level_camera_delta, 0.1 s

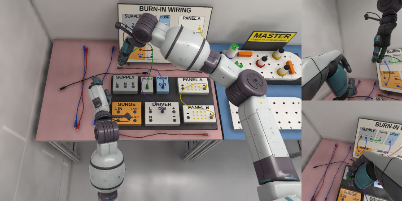R -67 905 614, -38 81 -44, 6 50 86, 0, tips 20 46 153, 34 69 155, 8 64 153. L -150 949 494, 2 68 73, 55 61 -58, 11, tips 24 -36 133, 26 -81 135, 8 -55 93. Base. Camera 1201, 7 91 41, 100 -7 0

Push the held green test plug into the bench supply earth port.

R507517496516477491500t502509498i498493498m500498499 L504530441474487496501t500501500i500499500m500500500 B500500500
